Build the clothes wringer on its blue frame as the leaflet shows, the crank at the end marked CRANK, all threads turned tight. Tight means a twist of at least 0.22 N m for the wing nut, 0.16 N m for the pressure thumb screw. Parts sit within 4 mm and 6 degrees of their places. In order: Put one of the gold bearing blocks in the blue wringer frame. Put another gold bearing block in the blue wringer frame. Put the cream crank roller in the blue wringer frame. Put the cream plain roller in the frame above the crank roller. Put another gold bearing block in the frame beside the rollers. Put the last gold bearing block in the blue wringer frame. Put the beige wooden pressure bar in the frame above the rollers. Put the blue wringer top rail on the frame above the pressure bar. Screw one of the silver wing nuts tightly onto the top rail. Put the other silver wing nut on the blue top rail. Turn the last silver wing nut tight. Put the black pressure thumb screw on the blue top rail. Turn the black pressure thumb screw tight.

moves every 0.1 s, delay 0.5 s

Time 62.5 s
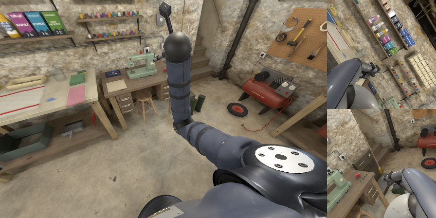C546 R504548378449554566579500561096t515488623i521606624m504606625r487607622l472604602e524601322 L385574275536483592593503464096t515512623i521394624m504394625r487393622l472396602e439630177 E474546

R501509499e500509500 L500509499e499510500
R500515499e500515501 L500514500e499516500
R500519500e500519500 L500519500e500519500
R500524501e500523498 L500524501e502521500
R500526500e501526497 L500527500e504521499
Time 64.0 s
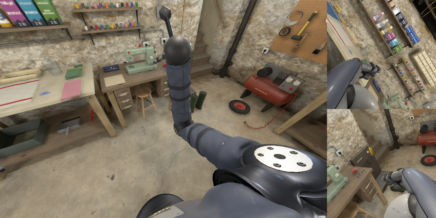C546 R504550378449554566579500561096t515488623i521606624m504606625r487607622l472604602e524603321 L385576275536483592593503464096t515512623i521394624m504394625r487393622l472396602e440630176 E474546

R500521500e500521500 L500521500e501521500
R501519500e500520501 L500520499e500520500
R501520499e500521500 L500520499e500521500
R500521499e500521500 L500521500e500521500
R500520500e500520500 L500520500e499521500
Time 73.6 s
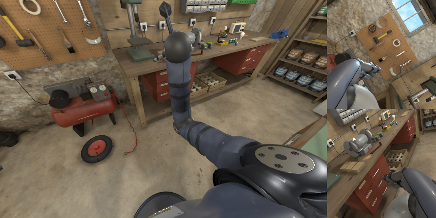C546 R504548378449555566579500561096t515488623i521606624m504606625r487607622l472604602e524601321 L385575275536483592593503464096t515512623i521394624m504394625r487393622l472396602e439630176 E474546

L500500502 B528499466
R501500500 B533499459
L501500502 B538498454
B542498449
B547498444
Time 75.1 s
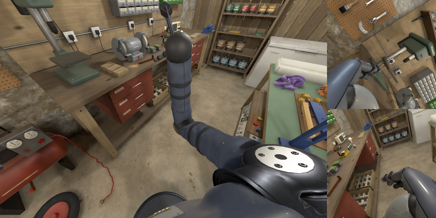C546 R505548378449554566579500561096t515488623i521606624m504606625r487607622l472604602e524601323 L385574275536483592593503464096t515512623i521394624m504394625r487393622l472396602e439630177 E474546

B569494417
B568494419
L502499500 B568494420
B566495422
B564495424
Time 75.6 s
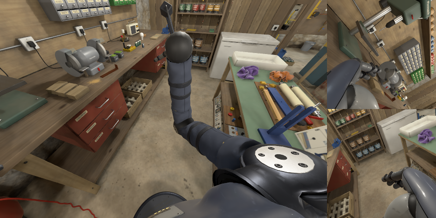C546 R505548378449554566579500561096t515488623i521606624m504606625r487607622l472604602e524601322 L385575275536483592593503464096t515512623i521394624m504394625r487393622l472396602e439630177 E474546

R501500500 B561495426
B558495430
B555496435
B551496440
L500500498 B547497444
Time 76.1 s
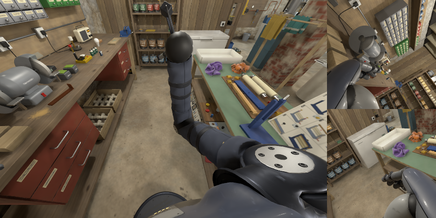C546 R505548378449554566579500561096t515488623i521606624m504606625r487607622l472604602e524601322 L385575275536483592593503464096t515512623i521394624m504394625r487393622l472396602e439630177 E474546

R500499499 B543497451
B538497457
B533498462
B528498470
L500499498 B523499477
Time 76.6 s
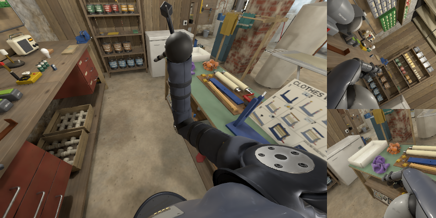C546 R505548378449554566579500561096t515488623i521606624m504606625r487607622l472604602e524601322 L385575275536483592593503464096t515512623i521394624m504394625r487393622l472396602e439630177 E474546

B517499484
R499499498 B512499490
R499499498 B506499494
L500499498 B505499498
B512499498
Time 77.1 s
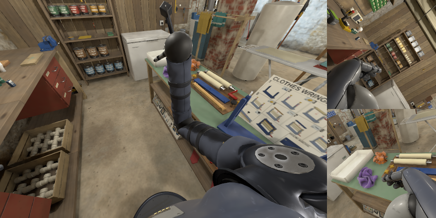C546 R505548378448554566579500561096t515488623i521606624m504606625r487607622l472604602e524601322 L385574275536483592593503464096t515512623i521394624m504394625r487393622l472396602e439630176 E474546

B525499499
B538499504
B549500509
B556501510
B560501510
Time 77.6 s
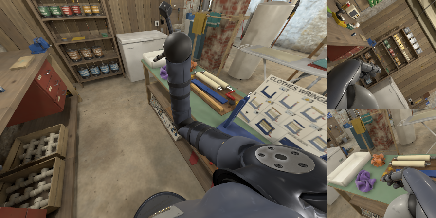C546 R504547378448554567579500561096t515488623i521606624m504606625r487607622l472604602e523601324 L384574275536482592593503464096t515512623i521394624m504394625r487393622l472396602e438630178 E474546

B562501508
B560501507
B554502506
B546502505
B536502503
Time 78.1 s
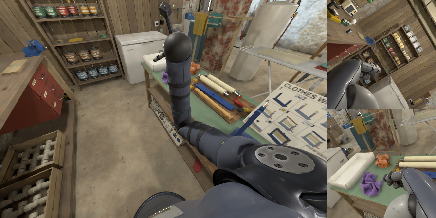C546 R504548378449554566579500561096t515488623i521606624m504606625r487607622l472604602e524601322 L385574275536483592593503464096t515512623i521394624m504394625r487393622l472396602e439630177 E474546

B523501501
hold
L502499497
hold
hold
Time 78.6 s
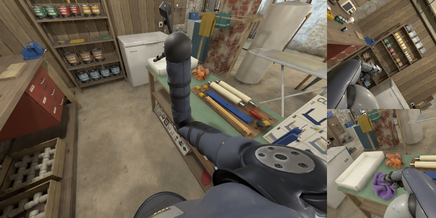C546 R505548378449555566579500561096t515488623i521606624m504606625r487607622l472604602e524601322 L385574275536483592593503464096t515512623i521394624m504394625r487393622l472396602e439630176 E474546

hold
hold
hold
hold
hold
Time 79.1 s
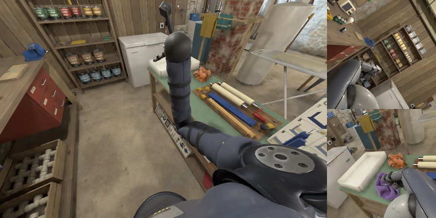C546 R504548378448554566579500561096t515488623i521606624m504606625r487607622l472604602e523601323 L385574275536483592593503464096t515512623i521394624m504394625r487393622l472396602e439630177 E474546

hold
B501500500
B507500500
B518500500
B531500499
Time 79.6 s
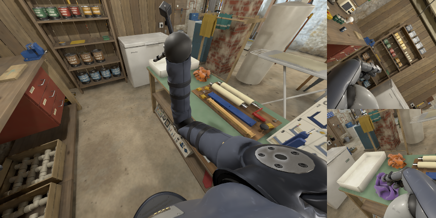C546 R504548378449554566579500561096t515488623i521606624m504606625r487607622l472604602e524601322 L385574275536483592593503464096t515512623i521394624m504394625r487393622l472396602e439630177 E474546

B543500498
B553500498
B559500498
B562500499
B562500499
